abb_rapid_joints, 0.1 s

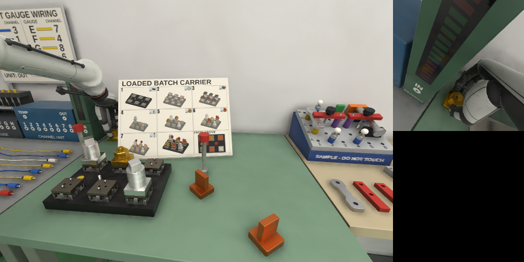R joints -2 40 67 -9 43 -14, 853 57 858, 0 0 -100, 100 7 0, 30, tips 21 41 176, 33 92 178, 9 93 178, -14 57 86, -30 57 77. Torso joints 361. Base. Camera 160 -420 1180, 91 13 -40, 14 -99 -1
MoveAbsJ [-2.2,39.8,66.7,-9.2,42.6,-13.8], vmax, fine, tool0;
g_MoveTo 30.3;
Set_thumb [21.4,40.8,176.0];
Set_index [33.3,92.1,178.1];
Set_middle [8.9,92.6,177.6];
Set_ring [-13.7,56.8,85.6];
Set_little [-30.0,56.9,76.8];
Set_torso [361.5];
Set_base [0.0,0.0,0.0];

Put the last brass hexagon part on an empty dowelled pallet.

MoveAbsJ [-2.2,39.7,66.7,-9.3,42.7,-13.7], vmax, fine, tool0;
g_MoveTo 15.7;
Set_thumb [23.5,64.1,169.3];
Set_index [31.5,79.2,174.7];
Set_middle [8.0,81.1,173.0];
Set_ring [-13.7,57.6,82.6];
Set_little [-29.9,57.6,74.6];
